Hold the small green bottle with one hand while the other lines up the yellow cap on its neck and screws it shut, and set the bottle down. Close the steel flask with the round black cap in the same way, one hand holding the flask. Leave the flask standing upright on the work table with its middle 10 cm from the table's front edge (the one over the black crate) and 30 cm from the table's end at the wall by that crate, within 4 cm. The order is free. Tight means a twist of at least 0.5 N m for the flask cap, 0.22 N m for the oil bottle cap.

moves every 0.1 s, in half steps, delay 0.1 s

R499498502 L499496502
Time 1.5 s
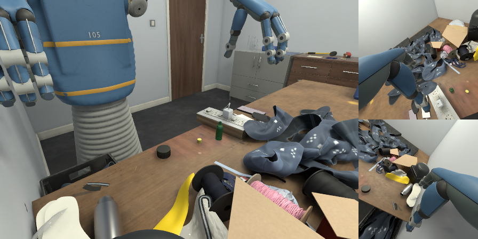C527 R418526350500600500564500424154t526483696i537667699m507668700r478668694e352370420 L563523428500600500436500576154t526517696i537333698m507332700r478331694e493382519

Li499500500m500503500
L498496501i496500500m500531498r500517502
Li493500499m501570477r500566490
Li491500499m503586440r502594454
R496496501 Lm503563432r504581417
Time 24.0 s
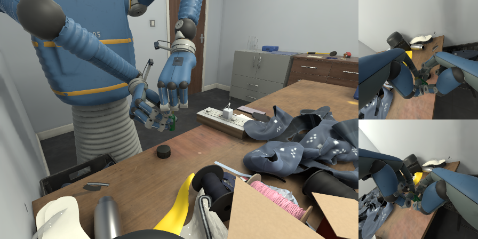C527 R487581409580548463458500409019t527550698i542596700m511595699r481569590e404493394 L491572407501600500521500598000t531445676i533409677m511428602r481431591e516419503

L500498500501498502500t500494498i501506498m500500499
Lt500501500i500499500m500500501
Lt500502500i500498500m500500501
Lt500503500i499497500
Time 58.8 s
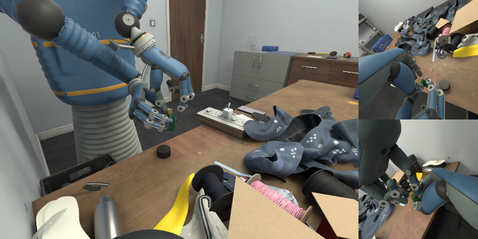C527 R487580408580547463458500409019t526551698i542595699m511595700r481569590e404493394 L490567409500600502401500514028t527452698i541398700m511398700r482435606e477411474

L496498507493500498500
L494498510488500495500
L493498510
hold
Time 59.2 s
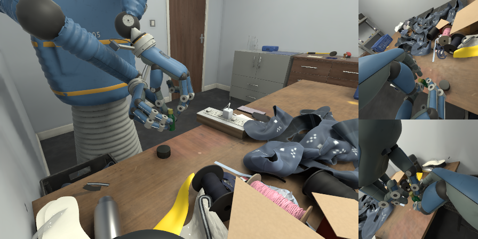C527 R487581408580547463458500409019t527550698i542596699m511595699r481569590e404493394 L490568409501600499401501514028t527452698i541398700m511398700r482435606e476410474

hold
hold
L499498502500500500500t500496500i500504500m500504500
Lt500495500m500505500
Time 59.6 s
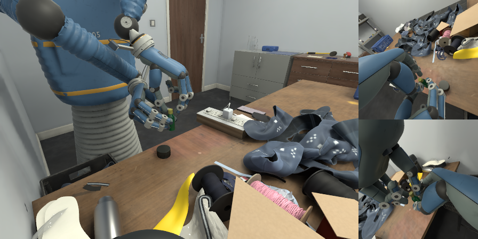C527 R487580408580547463458500409019t527550698i542596699m511595699r481569590e404493394 L490568410502600497401503514028t527452698i541398700m511398700r482435606e475410474

L499496502t500495500i500505500m500505500
Lt500495500i500505500m500505500
Lt500495500i500505500m500505500
Lt500495500i500505500m500505500
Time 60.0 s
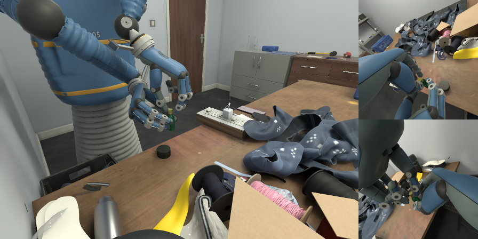C527 R487580408580547463458500409019t527550698i542596699m511595699r481569590e404493394 L490568410502600496401503514015t527446698i541405700m511405700r482435606e475410474

Lt499500500i500505500m500505500
Li500500499m500505500
Li500499500m500505500
Lm500505500
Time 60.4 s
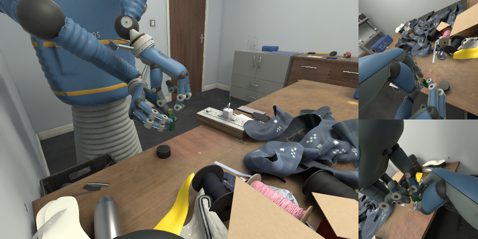C527 R487581408580547463458500409019t527550698i542596699m511595699r481569590e404493394 L490567410502600496401503514011t526446698i542407700m511411700r482435606e475410474

Lt501487497i499507499m500504498r500500498
Lt502476492i498514496m499508495r500500495
Lt504467488i497518494m499511493
Li497518493r500500495
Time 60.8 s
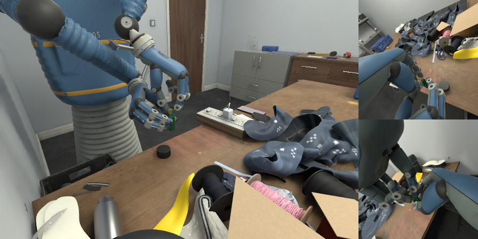C527 R487580408580547463458500409019t527550698i542596699m511594699r481569590e404493394 L490568410502600496401503514003t526441697i542407700m511417698r482435604e475410474

Lt505473490i496520493r500500495
Rm499489496
Li496521492m500505497r500499496
Lt506473490r500499496
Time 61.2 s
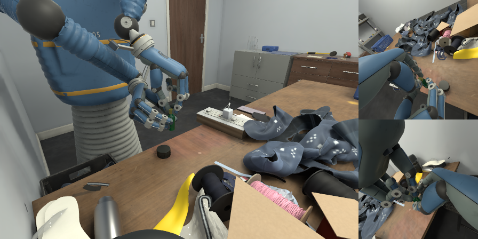C527 R487580408580547463458500409019t528550698i542595699m511594699r481569590e404493394 L490568410502600496401503513000t525438697i543406701m510422695r482435598e475410474

hold
L499496502500508500500i495521492m499506498r500499496
L498496501499522498500
L500496500499534498500t506472490r500498497
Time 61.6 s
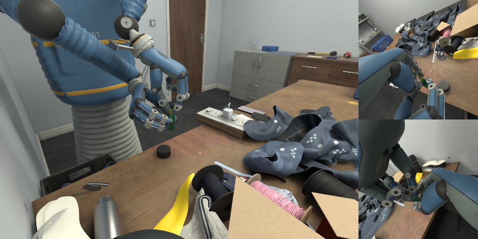C527 R487581408580548463458500409019t528550698i542596699m511594699r481569590e404493394 L490568410502600496401503514000t525439697i544407700m511422695r482434594e475410474

L500496500501540498500
L501496502502542499500i495522492r500498498
L498498501502544499500
L499498502500536500500
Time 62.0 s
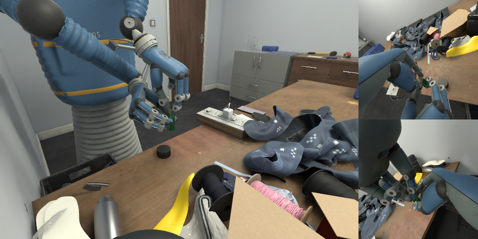C527 R487581408580547463458500409019t528550698i542596699m511594699r481569590e404493394 L490567410503600497408504538000t526439697i543406701m510423695r481432590e478407477

hold
Rt502531490
L496496501500502500500
Li495524491m500505497
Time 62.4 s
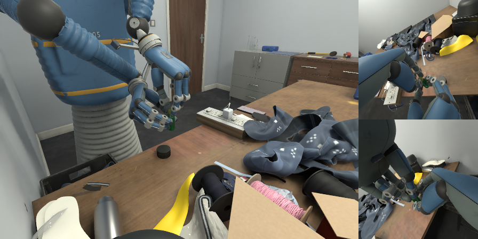C527 R487581408580547463458500409019t528550698i542596699m511593699r481569590e404493394 L490568410502600496413504549000t527439697i543406701m510424695r481431590e480406479

R498496501499498498500
hold
hold
L500498500500514500500
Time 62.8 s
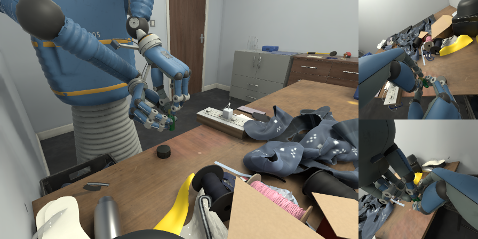C527 R487580408580547463458500409019t528550698i542596699m511593699r481569590e404493394 L490567410503600496413504549000t528439697i543406701m511424695r481431590e479406479

L500498500500526500500
Rt501532489 L501498502501536498500
L501498502501540498500
L501498502500540500500
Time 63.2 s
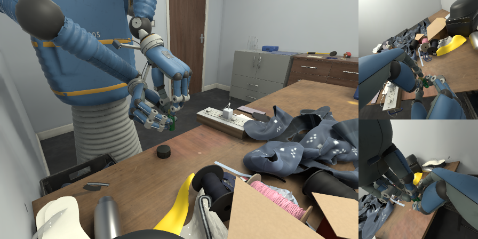C527 R487580408580547463458501409019t528550698i542596699m511593699r481569590e404493394 L491567410503600496419504559000t528439697i543406701m511425695r481431590e482406480

L501498502500538500500
L501498502500526500500
R499496502
hold
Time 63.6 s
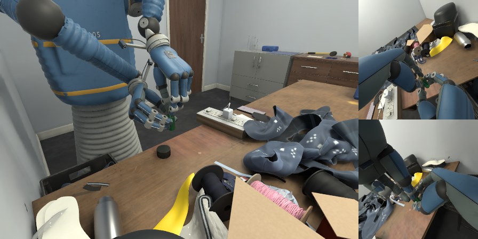C527 R487581408580547463458501409019t528550698i542596699m511593699r481569590e404493394 L491567410503600496434505575000t530439697i543405701m510426694r481431590e488405485

hold
L498498499500516500500
L499498498502530499500
Rt500532489m500491496 L500496500502528499500t500472490i495525491m499502499
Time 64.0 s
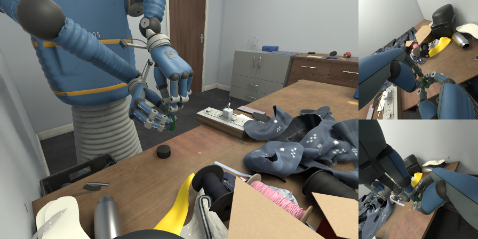C527 R487580408580547463458501409019t528550698i542596700m511593699r481569590e404493394 L491567409503600496438505579000t530439697i543405701m510426694r481431590e491406486

L501496502500516500500
L500496500
hold
hold
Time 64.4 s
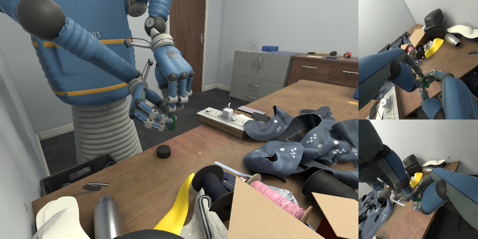C527 R487580408580547463458500409019t528550698i542596699m511594699r481569590e404493394 L491567409503600496446504584000t529439698i544406701m510426694r481431590e493406488

Lt501479493i495519493
Lt500493498i498506498m500501500
Lt500501500i500499500m500499500
Lt500502500i501498500m500497500
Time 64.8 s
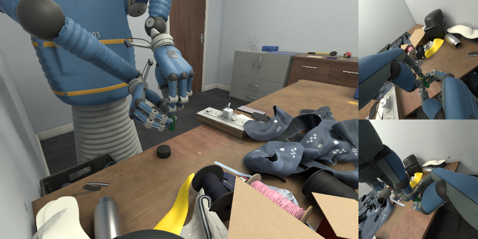C527 R487581408580547463458500409019t527550698i542596699m511594699r481569590e404493394 L491567409503600496446505584000t529440698i543405701m510427694r481431590e493406488

Lt499502499i501497499m500496500
Lt500502499i500496499m500495500
Lt498511499i499491499m501480503r500503507
Lt497512500i498494500m501478505r500502508
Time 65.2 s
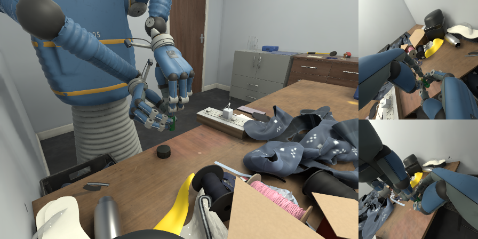C527 R487580409580547463458500409019t526550698i542596699m512595699r481569590e404493394 L491567409503600496447505584007t529445698i544402700m510422693r481431590e493406488

Lt497512500i498497500m501481505r500501510
Rm499487495 Lt499502501i499501500m501491503r500501509
L496494501t500497500r500502508
L497482503
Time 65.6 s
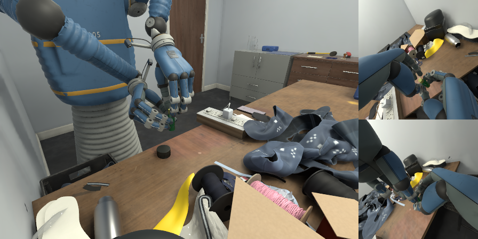C527 R487580409580547463458500409019t525551698i542595699m512596700r481569590e404493394 L492567409503600496447505584031t526456698i542397700m511400699r482434602e493406488

L497468503r500501503
L495450504m500499500
L495442504
Rt505531489 L495454504
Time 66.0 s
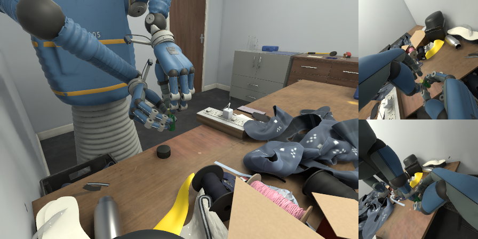C527 R487580408580547463458500409019t525551698i542595699m512596700r481569590e404493394 L491563409503600496447505584028t527452698i542398700m511399699r482436606e492402490

hold
hold
hold
hold
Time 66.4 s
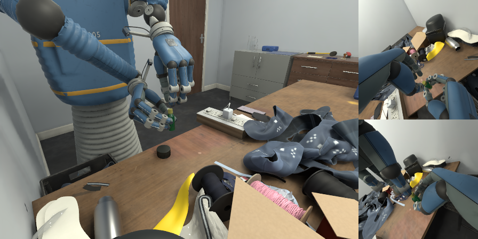C527 R487580409580547463458500409019t525551698i542595699m512596700r481569590e404493394 L491558410503600496447505584028t527452698i542398700m511398699r482436606e489397492

hold
R520502505501498502500 L498472501t500509500i500492499m500491500
R548506507502496501500 L501452502500498500500t500517500i500483499m500483500
R584512510503494503500t506530490 L514444506500486500500t500518500i500483499m500482500
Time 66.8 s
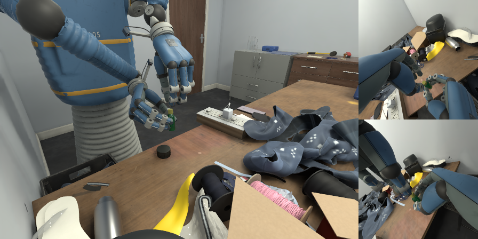C527 R488581409580547464459500409019t525551698i542595699m512596700r481569590e404493394 L491557410503600496447505584031t527454698i542397700m511397699r482436606e488397493

R606516514505492503500 L528456517501472502500i500489500
R621518516505488503500 L538472523502462501500e449478489
R625520517507488504500 L544482525502456501500t500501500e447486482
R625520517507486504500 L546486524502454501500e443490475
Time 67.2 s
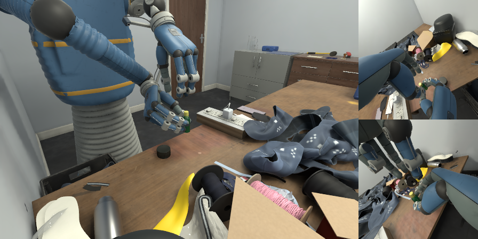C527 R508585411581549468463502407019t526551698i542595699m512595700r481569590e411494403 L496549412502600496434504575066t527471698i542380699m511379699r482436606e479389495

R619518516507486504500 L546486524502454501500
R597520512505488503500 L544486525502454499500
R572524511505490503500 L547484526502454499500
R543528506 L545486527504454499500
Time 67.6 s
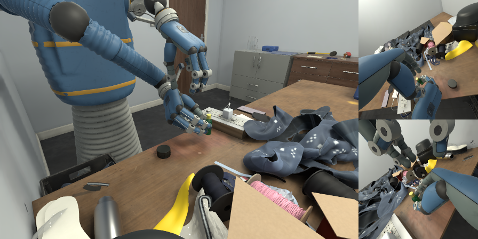C527 R526589414581552474468503405019t526551698i542595699m512595700r481569590e415496410 L504548416501600497417502556066t527471698i542380699m511379699r482436606e472387493

R524528504 L547486526504454499500
R509530502 L547486526504454499500
R501530502 L547486526502454499500
R499520502 L547488526502454499500
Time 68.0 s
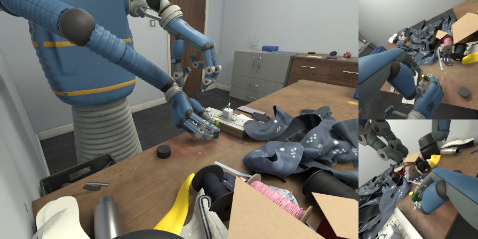C527 R533595415582553477470505405019t526551698i542595699m512595700r481569590e417501415 L513545421500600499404501528066t527471698i542380699m511379699r482436606e467386491

L543488525502458501500
L535490519502466501500
Rt506531490i497483494m498486494 L525492514502476501500
L513496509502486499500
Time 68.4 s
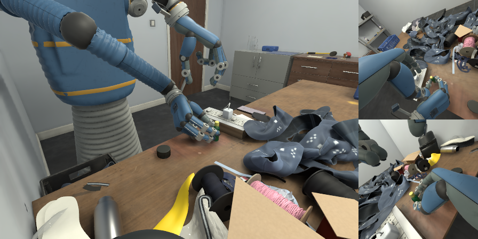C527 R533597415582553477471504405019t526551698i542595699m512595700r481569590e417502416 L521544425499600499400499504066t527471698i542380699m511379699r482436606e472388492

hold
hold
hold
R498496501500500500500
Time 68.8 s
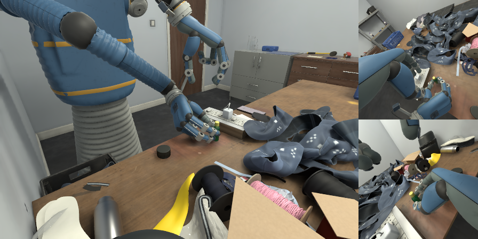C527 R533597415582553477471504405019t527550698i542596699m511595700r481569590e417502416 L522544426499600500400499499066t527471698i542380699m511379699r482436606e472388491

hold
hold
hold
hold
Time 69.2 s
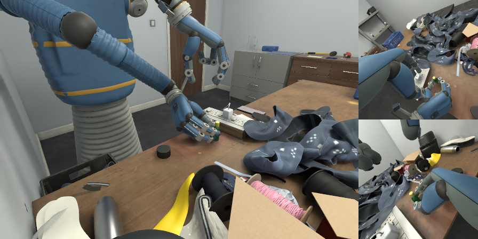C527 R533597415582553477471504404019t527550698i542596700m510595700r481569590e417502416 L522544426500600500400500500066t527471698i542380699m511379699r482436606e472388491

hold
hold
hold
Rt505530490i497484494m500488494 Lt500501500i500499500m500499500
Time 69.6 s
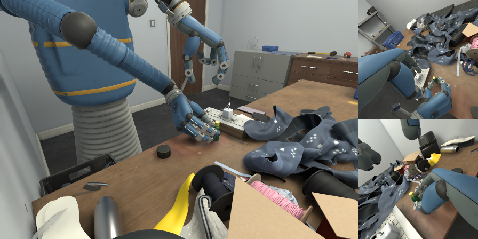C527 R533597415582553477471504404019t527550698i542596700m510595700r481569590e417502416 L522544426500600500400500500066t527471698i542380699m511379699r482436606e472388491

Rt502514496i499492497m500494497 Lt500502500i500498500m500498500
Rt500499500i501500500m499500500
Rt500498500i500501500m499502500
Rt500498500i500503500m500503500
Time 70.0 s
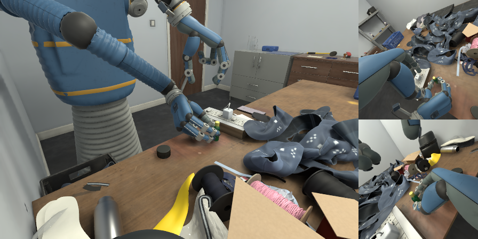C527 R533597415582553477471504404021t527549698i542596699m511595699r481569590e417502416 L522544426500600500400500500069t526472698i542378699m511377699r482436606e472388491

Rt500497500i499504500m500504500
Rt500493500i500510500m500511500r500498505
Rt500485500i500517500m500518500r500496510
Rt500479500i500522500m501522500r500496511
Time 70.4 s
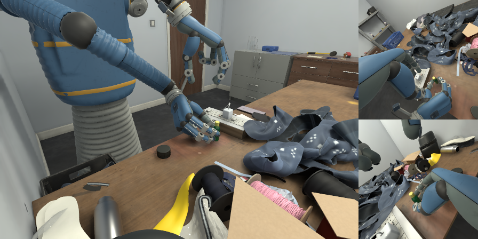C527 R533597415582553477471504404035t527543698i542604700m510603699r482568592e417502416 L522544426500600500400500500070t526473698i542378699m511377699r482436606e472388491

Rt500485500m501517500r500498510
Ri500509500r500499507
hold
Rr500500502
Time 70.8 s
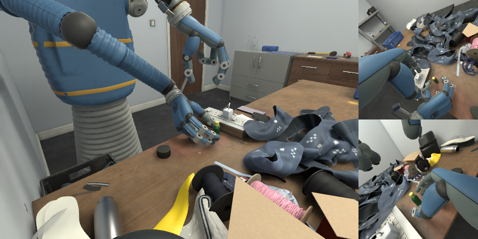C527 R533597415582553477471504405071t526526698i542623700m511623700r482565604e417502416 L522544426500600500400500500070t526473698i542378699m511377699r482436606e472388491

Rr500500501
hold
R486486502r500500501
R469472507
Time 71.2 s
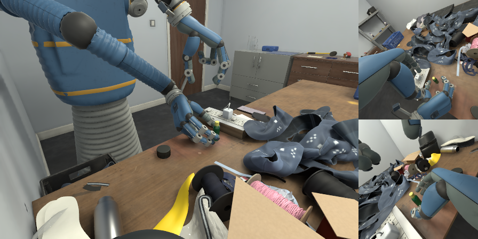C527 R533597415582553477471504404073t526525698i542624700m511624700r482564606e417501416 L522544426500600500400500500070t526473698i542378699m511377699r482436606e472388491

R449446510
R432424509
R420406498
R418398484
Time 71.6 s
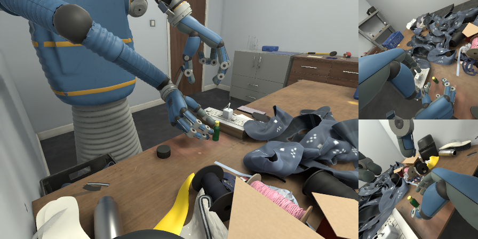C527 R524588416582553478471504404072t526525698i542624700m511624700r482564607e414492406 L522544426499600500400499500070t526473698i542378699m511377699r482436606e472388491

R425406469496494499500
R436428458486486502500
R447454451478476504500
R453472445470472504500
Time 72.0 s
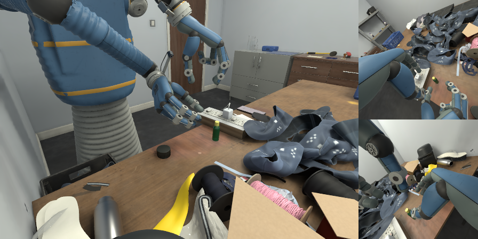C527 R513575412582553479474502403073t527525698i542624700m511624700r482564607e409481397 L522544426499600500400499500070t526473698i542378699m511377699r482436606e472388491

R456482440468468505500
R458486439466468505500
R457486437467468507500
R458488439467470509500
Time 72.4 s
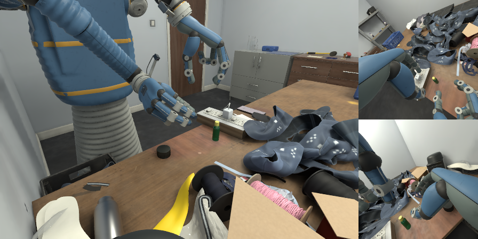C527 R505571402584552487496481402073t527525698i542624700m511624700r482565607e402469388 L522544426499600500400499500070t526473698i542378699m511377699r482436606e472388491

R458490439468472511500
R460490439466472514500e473452477
R460490439467472516500e474452480
R462492440468472517500e474450482
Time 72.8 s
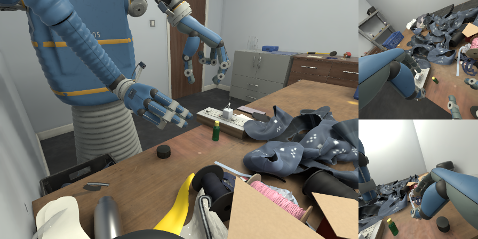C527 R499570393583554491513465407073t527525698i542624700m511624700r482565607e399462385 L522544426499600500400499500070t526473698i542378699m511377699r482436606e472388491

R460492441468474517500
R463492442468474519500
R463492442469476521500
R465494443469476523500
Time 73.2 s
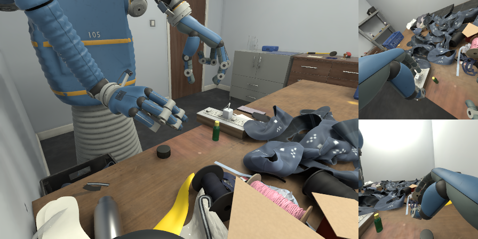C527 R493569382579561494533450420073t527525698i542624700m511624700r482565607e394453382 L522544426500600500400500500070t526473698i542378699m511377699r482436606e472388491

R465494443469476523500
R465496443470476525500
R465496443470476525500 L490504494500496500500
R468496445470476527500 L477514484500492500500
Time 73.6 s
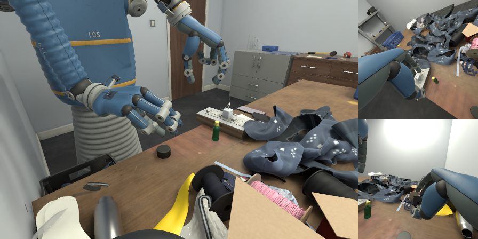C527 R486570371570571493554442440073t527525698i542624700m511624700r482565607e392441383 L522544426500600500400500500070t526473698i542378699m511377699r482436606e472388491

R470498446473476528500 L457530464500486500500
R471500448473476530500 L440546448502480499500
R471500448473476530500 L428556435502474499500e496586420
R469500449473476530500 L423560432500472500500e511600422
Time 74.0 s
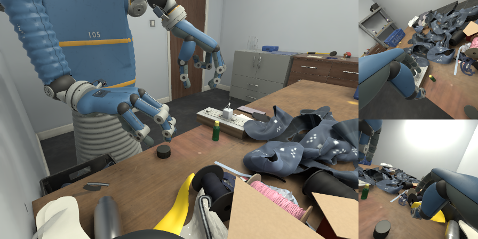C527 R480571361558581491572444459073t527525698i542624700m511624700r482565607e392432386 L515549419500600501401500490070t526473698i542378699m511377699r482436606e470396482

R469502450476476532500 L420562431498472501500e528610430
R472500452476476532500 L421562433498472501500e537620433
R474502453478476533500 L421562433498472501500e536628436
R476504453478474533500 L423562432498472501500e528636438
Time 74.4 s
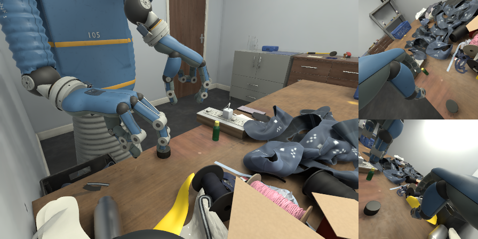C527 R475572353546588487585452477073t527525698i542624700m511624700r482565607e392428389 L503559408500600501403501474070t527473698i542378699m511377699r482436606e472409473

R477506455481474535500 L422564431496472501500e521644442
R477506455480474533500 L424564430496472501500e521658448
R477506455480476533500 L436566443496476501500e513650457
R477508457481474535500 L453568459494482502500e514640467
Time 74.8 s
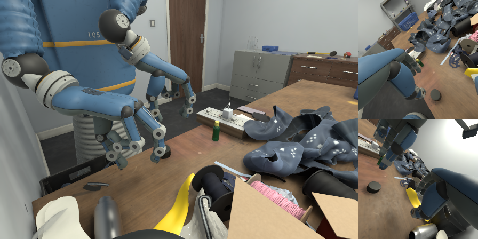C527 R470574344530594483595469497073t527525698i542624700m511624700r482565607e394424392 L489570396501600502410502457070t527473698i542378699m511377699r482436606e474432462

R480508458483474534500 L473572478494490502500e511614480
R480508460485472535500 L490574493
R480510458487472535500 L500568500
R480512460489472534500 L502558501
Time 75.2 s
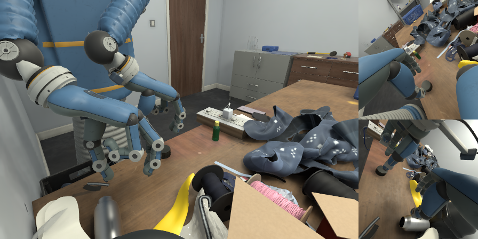C527 R466577336514596477598489516073t527525698i542624700m511624700r482565607e397424394 L483582390500600502414501449070t527473698i542378699m511377699r482436606e475452458

R480512460489474534500 L502538501
R481512464488474532500 L501518502
R483510469489478528500
R488508479491482521500
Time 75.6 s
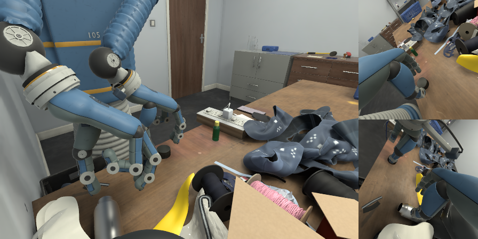C527 R461580328498596472594511533073t527525698i542624700m511624700r482565607e403431398 L483591389500600501414500449070t527473698i542378699m511377699r482436606e475458457

R490504488494490514500
hold
hold
hold
